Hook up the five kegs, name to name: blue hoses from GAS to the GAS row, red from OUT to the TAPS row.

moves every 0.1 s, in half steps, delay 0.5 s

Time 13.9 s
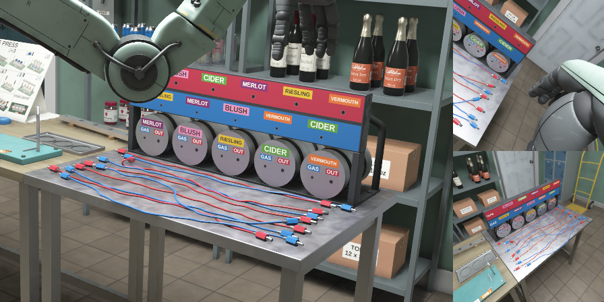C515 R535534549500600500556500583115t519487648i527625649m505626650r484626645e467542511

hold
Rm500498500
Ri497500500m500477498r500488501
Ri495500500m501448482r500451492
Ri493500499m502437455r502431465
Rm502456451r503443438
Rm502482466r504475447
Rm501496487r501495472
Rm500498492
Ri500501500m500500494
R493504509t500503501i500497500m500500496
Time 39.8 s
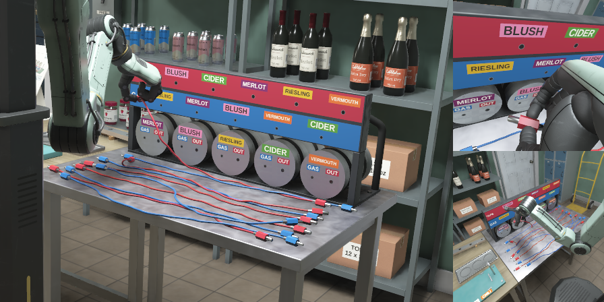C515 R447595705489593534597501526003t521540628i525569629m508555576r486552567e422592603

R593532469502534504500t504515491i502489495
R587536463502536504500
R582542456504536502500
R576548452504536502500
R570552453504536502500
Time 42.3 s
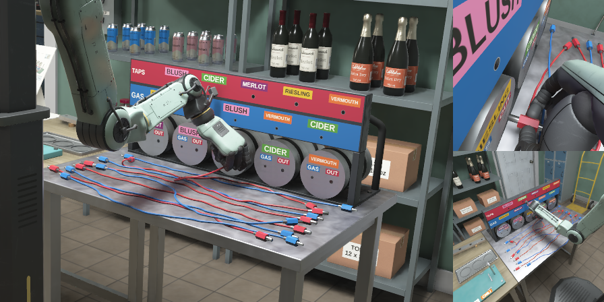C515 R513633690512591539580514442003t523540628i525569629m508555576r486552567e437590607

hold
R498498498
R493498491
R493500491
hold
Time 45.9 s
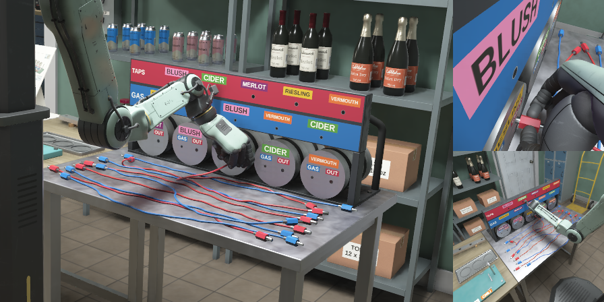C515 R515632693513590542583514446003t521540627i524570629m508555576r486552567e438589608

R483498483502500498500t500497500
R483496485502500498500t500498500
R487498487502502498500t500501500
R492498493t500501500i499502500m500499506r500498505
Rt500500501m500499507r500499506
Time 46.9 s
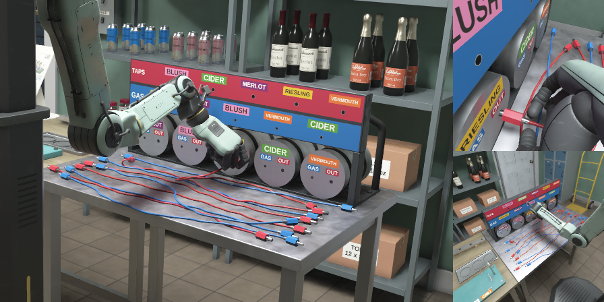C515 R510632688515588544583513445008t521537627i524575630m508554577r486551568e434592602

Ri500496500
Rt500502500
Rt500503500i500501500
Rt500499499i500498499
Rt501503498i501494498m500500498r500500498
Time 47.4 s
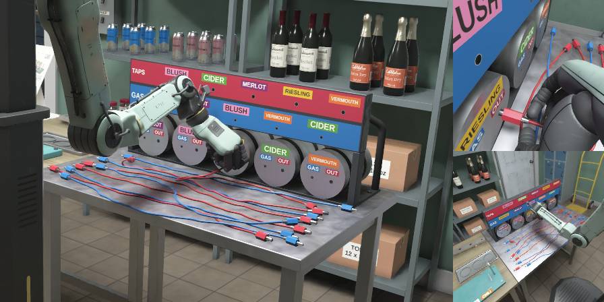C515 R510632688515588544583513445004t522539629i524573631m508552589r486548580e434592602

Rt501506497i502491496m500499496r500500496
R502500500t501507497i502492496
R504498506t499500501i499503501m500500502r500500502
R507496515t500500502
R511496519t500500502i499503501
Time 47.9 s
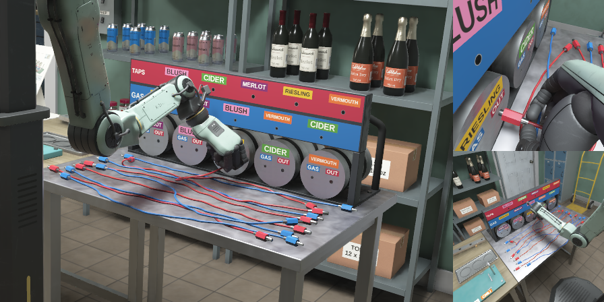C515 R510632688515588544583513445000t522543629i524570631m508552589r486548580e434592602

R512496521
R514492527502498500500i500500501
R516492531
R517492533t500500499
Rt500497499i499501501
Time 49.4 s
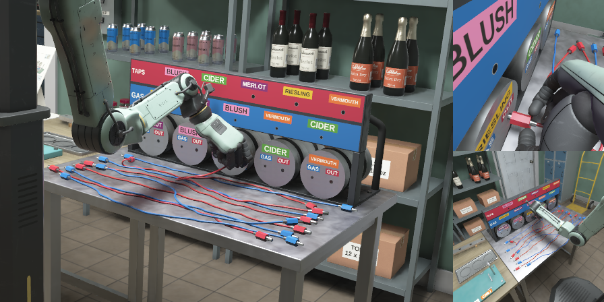C515 R512631691514588544583514446010t522536628i523579631m508552589r486548580e435591604

R496502498
R492508493
R492510493t500502500i500496500
Rt500504500i500495500
R500502498i500495500
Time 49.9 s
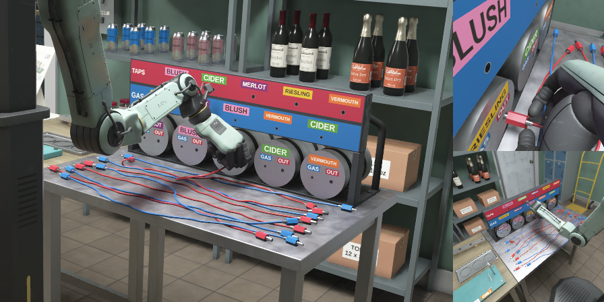C515 R512631690514588544583514446010t522536629i523577631m508552589r486548580e435591603

Rt500503500i500495500
Ri500500499
Rt500502500i500501500
Rt500503500
Rt500499500i500499500
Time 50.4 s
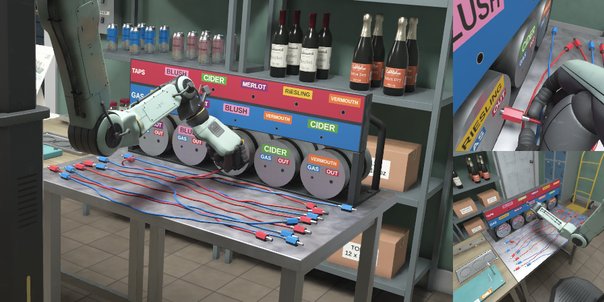C515 R510632689514588545583514446006t522538629i524574631m508552589r486548580e434592602

Rt501503498i501495498m500500499r500500499
Rt500501500i500498500m500500501r501500500
Rt500501500i500499500m500500501
Rt501505498i501495498m500500498r500500498
Rt501511495i502490495m500499496r500500496
Ri502490495
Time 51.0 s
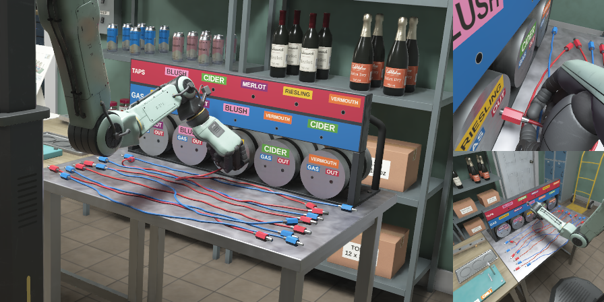C515 R510632688514588544583514446001t522542629i524572631m508552589r486548580e434592602

R502498502t501505498i501495498m500500496r500500496
R505498508t500503499i500497499m500500496r500500497
R507496513t500502499m500500496r500500497
R509496517i500497499m500500496r500501497
R512496521t501502500i500498500m500500496r500501497
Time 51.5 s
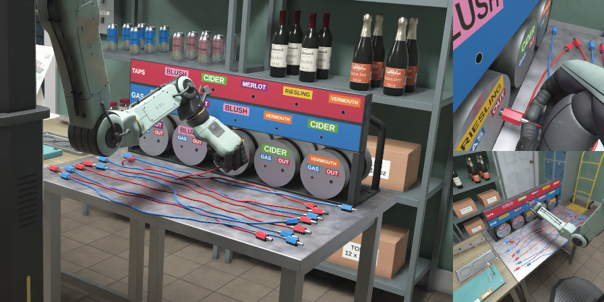C515 R510632688514588544583514446000t523546627i525567629m508552587r487549577e434592602

R514494525m500501497
R516492529m500502499r499501498
R514496529t502501500r499501500
R516492531i500498500m500500502
Ri500498500r500500502
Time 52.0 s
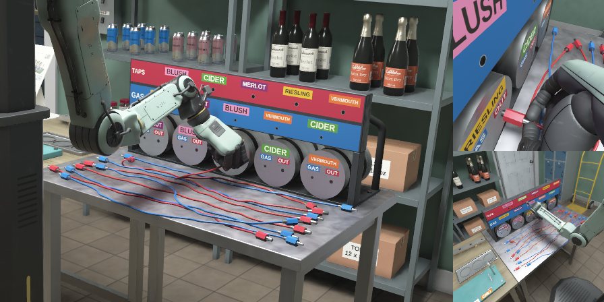C515 R511632689514589544583514445000t521546627i525567630m508551581r487549572e435591603

Rm500500503r501499502
hold
Rm500500501r500500501
R512492525t501500500i500498500
R509492517t501496501i500502501m500500503r500499503
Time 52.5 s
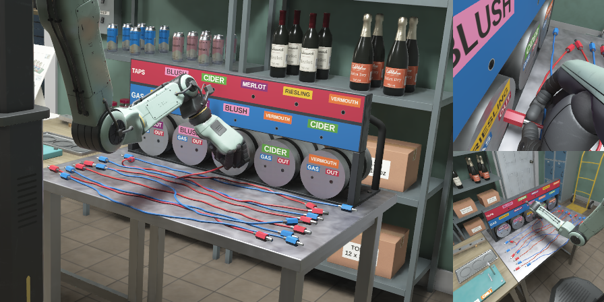C515 R512632690514589543582514445000t521546628i525568630m508553579r486550570e436591605

R505492508t500492501i499507501m500498505r500499506
R502492500t500491501i499508501m500498505r500499506
R500494496i499507500m500499504r500500504
R498500494m499501503r500500502
Ri500501500
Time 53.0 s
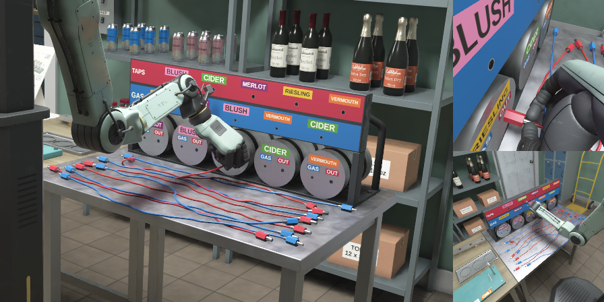C515 R512631690514589544582514445000t522546628i525568630m508553581r486550572e436591605

hold
Ri500499500m500501501
R498492498t500498500i500501500
R497480490
R490466477500498500500
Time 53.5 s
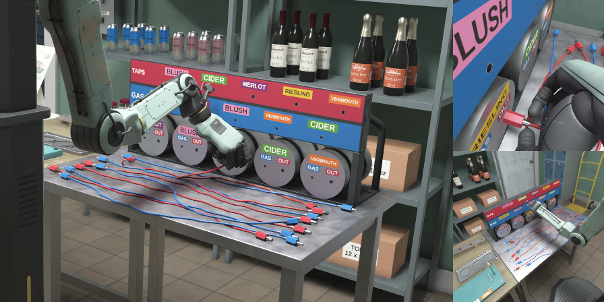C515 R512631690514588545583514446008t522536629i523577630m508551588r487549579e435591603

R483458465498494500500
R471458458498486500500
R457464456496476500500
R444482471494468498500
R438500499494466498500
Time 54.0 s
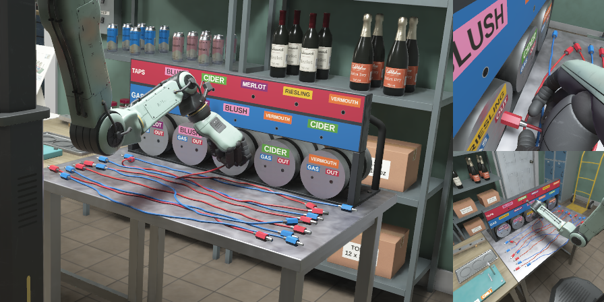C515 R511628689514588545583514446011t522535629i523578631m508552590r487549580e434591603

R434512521494466498500
R433516531494464498500
R434516529494464498500
R434514527494466496500
R434514527496466496500
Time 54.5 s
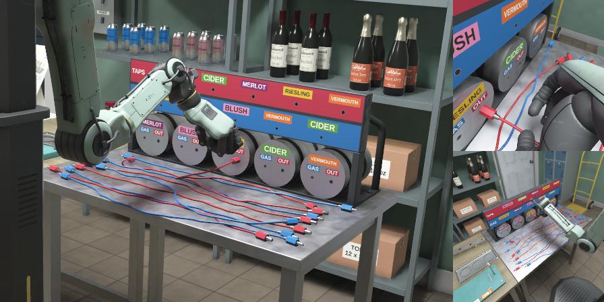C515 R501619679508590544591511461012t522534629i524578631m508553590r487549580e428594591

R436512529496464496500
R436510529496464496500
R434512529498466496500
R433510531498466496500
R435508533498466496500
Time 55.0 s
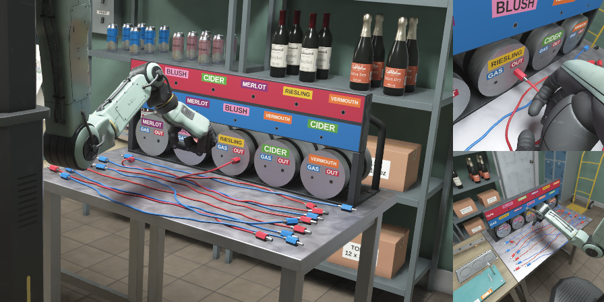C515 R482623685497592539599506492012t522534629i524578631m508553590r487549580e424595585

R439506539500466496500
R442504548500464496500
R443502556500464496500
R445502562500466496500
R448500568500466494500
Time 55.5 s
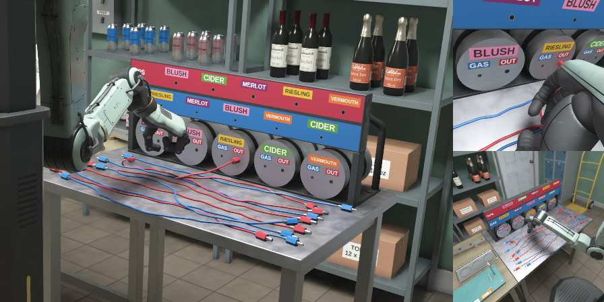C515 R463626693490594533597501525012t522534629i524578631m508553590r487549580e422596582

R450498574500466494500
R458506575500466496500
R469522568500468496500
R482532549502474498500
R494536526502482500500
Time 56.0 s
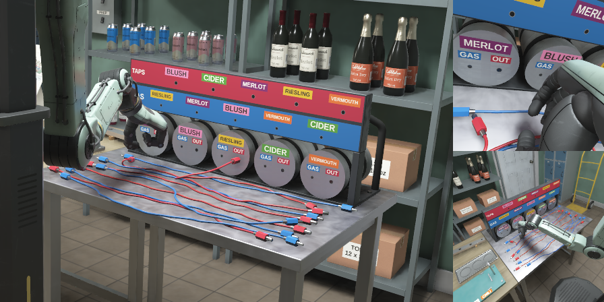C515 R447627707484595528583497556012t522534629i524578631m508553590r487549580e422595587

R503528508502490500500
R504512502
hold
R502500500502500500500
hold
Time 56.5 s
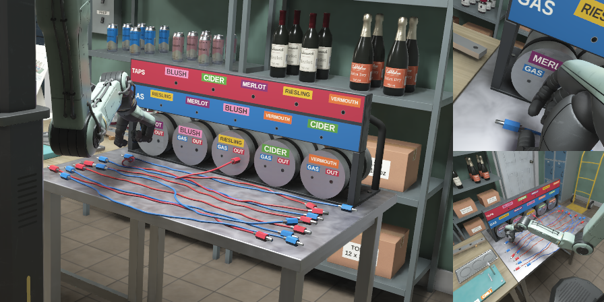C515 R436632724481596522562494578012t522534629i524578631m508553590r487549580e423593601

hold
R502502504502496500500
R503508510504490498500
R505512514506486496500
R505516516506484494500
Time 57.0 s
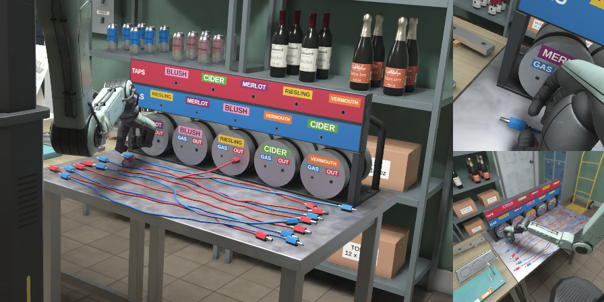C515 R436635726480596522558493581012t522534629i524578631m508553590r487549580e423593601

R503522512506488496500
R502526506504492498500
R502526502
R502522500
R500514500
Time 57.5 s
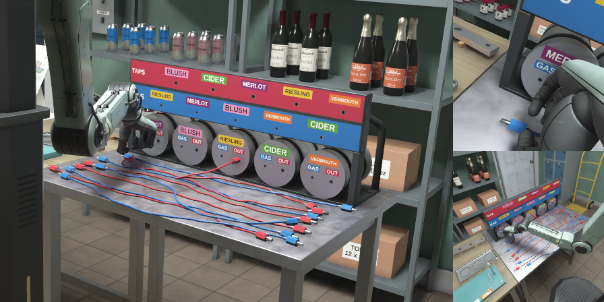C515 R437637728480595524553490584012t522534629i524578631m508553590r487549580e424593601

hold
Rt500501500i500498500
Rt500505500i500495500
Ri500495500
Ri501495500
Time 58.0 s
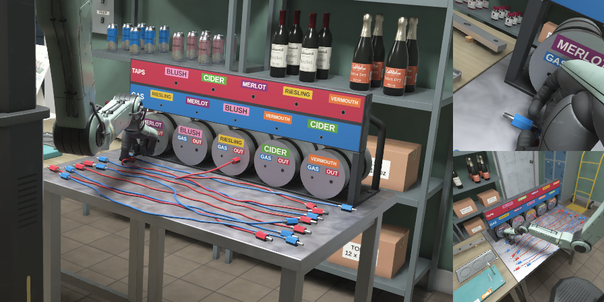C515 R437643730480595525546486588012t522534629i524578631m508553590r487549580e425592602

Ri501495500
Ri501495500
Rt500497500i500499499
Rt500500499i500497498m500500498r500500499
R500500500t500501499m500500497r500500498
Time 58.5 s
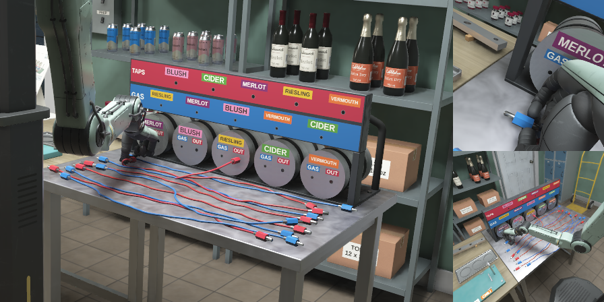C515 R437644730480595525547486587006t522538628i524575631m508553590r487549580e425592602

R500490500t500503499i500496499m500500497r500500497
R500478500m500500498
R500474500t500504499m500500498r500500498
R500476500
R500486500
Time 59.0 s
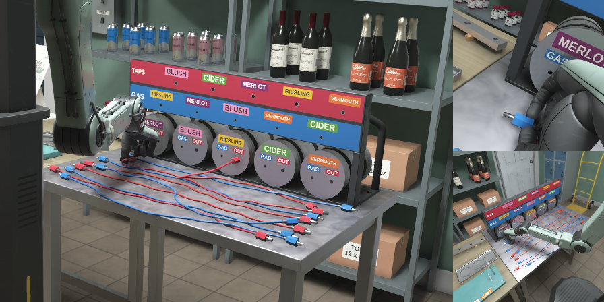C515 R437644730480595525547486587004t522538628i524571630m508553589r487549579e425592602

Rt501504499i501496499
hold
hold
hold
R498482498502504500500
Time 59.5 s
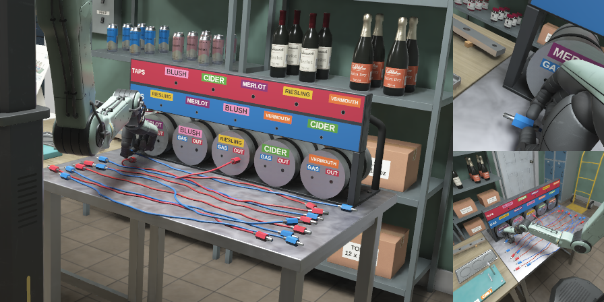C515 R437639730480595525547486587003t522539628i524569631m508553585r487549576e425593602

R496460494504510500500
R495438488506516498500t501505498
R495422482506522498500
R498416474504528500500
R503418468502532502500
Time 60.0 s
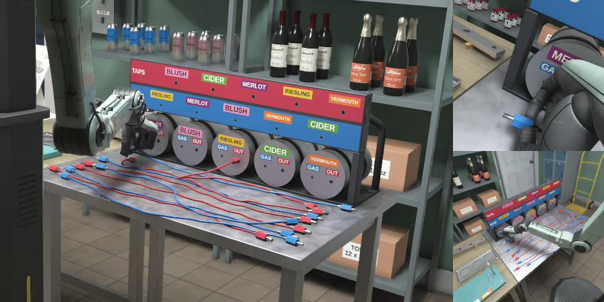C515 R437639730480595525547486587003t522539628i525569631m508553585r487549576e425593602

R507424464500536504500
R509434463498536506500
R513442461496536506500
R515446459496536506500
R517450461498536506500
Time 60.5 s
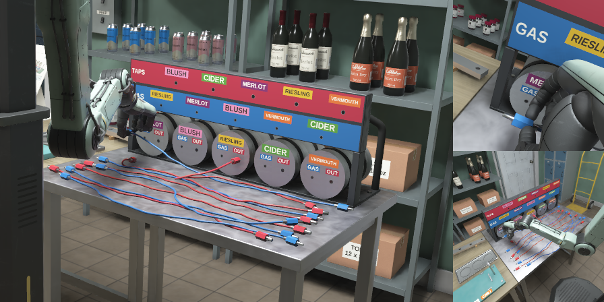C515 R437621726486593533561482577002t522539628i525569631m508553585r487549576e422594598

R519456461498536506500
R525464462498536506500
R533476466500536504500
R548504472502536502500
R566532477502536502500
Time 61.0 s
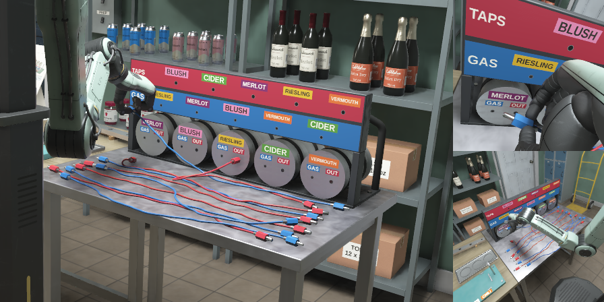C515 R440603715493593536584486552002t522540628i525569631m508553585r487549576e421593598

R578548482500534500500t501504499i500496498
R583552489500534500500
R589552493500534500500
R591548493502534500500
R590546483502536500500
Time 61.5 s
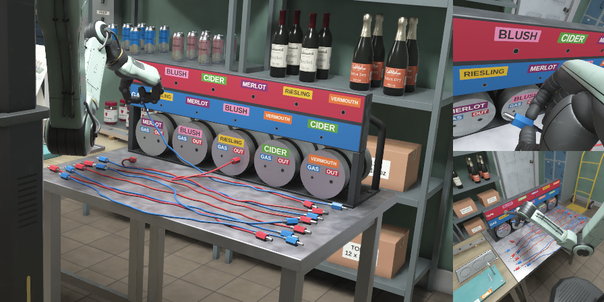C515 R449596706501593538597490520002t522540628i525569631m508553585r487549576e420593601

R585546469500538500500
R578544454500536500500
R570544447502536498500
R557554460502534496500
R542560481500532494500
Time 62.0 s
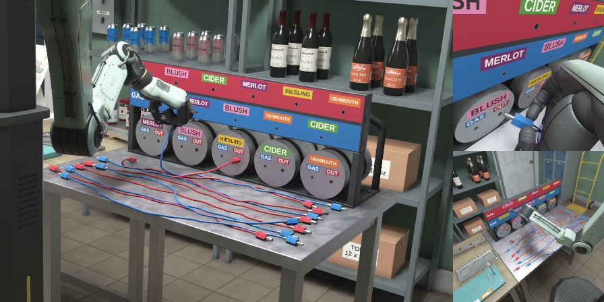C515 R473610702512592537599492488002t523540628i524569631m508553585r487549576e424593602

R526554500498524494500
R515540511498516496500
R506522506
R500504502500502500500
hold
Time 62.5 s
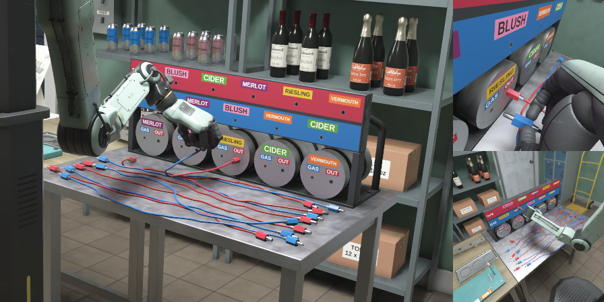C515 R494623691524592532589492455002t523540628i524569631m508553585r487549576e428592602

hold
hold
hold
R505498508498500502500
R511496517496502504500
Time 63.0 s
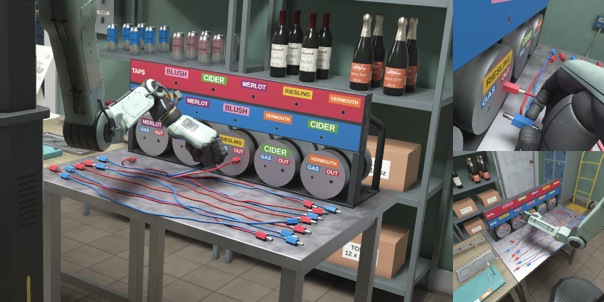C515 R498632692531591528582490444002t523540628i524569631m508553585r487549576e429591607

R511498519496502502500
R509500517
R505498512
R505498508
R505500508
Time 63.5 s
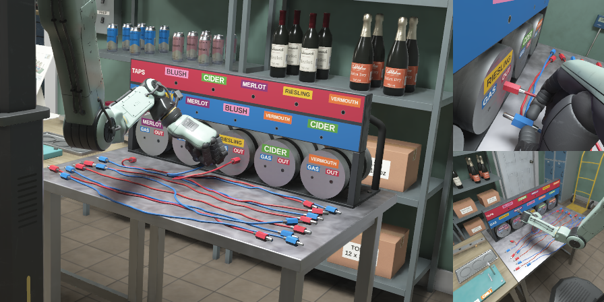C515 R499632693530592527582490444002t523540628i524569631m508553585r487549576e430590610

R505500508
hold
R502498502
hold
hold
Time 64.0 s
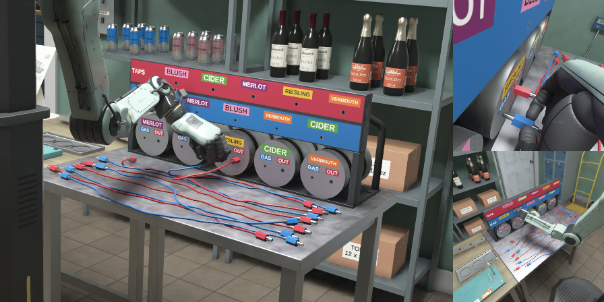C515 R501632696530592525582489443002t523540628i524569631m508553585r487549576e432588614

R502496504500498500500
R502492506502496498500
R503490508506496496500
R505490510506496496500
R507492515t501505498i501495497
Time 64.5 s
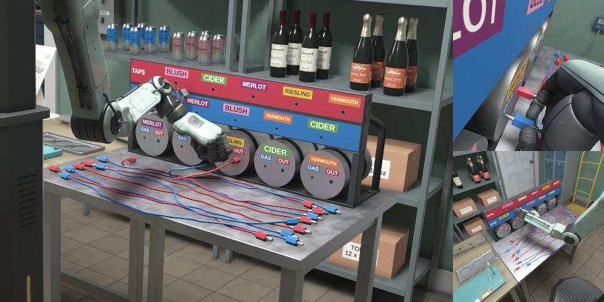C515 R501632697530592525582489443002t522540628i524569631m508553585r487549576e432588615

R509496519504498498500
R510498521504498496500t501506498i501493497m500500498r500501498
R510498521
R507496515502500498500t503507497i502492496
Rt502508497i502490495m500500499r500500499
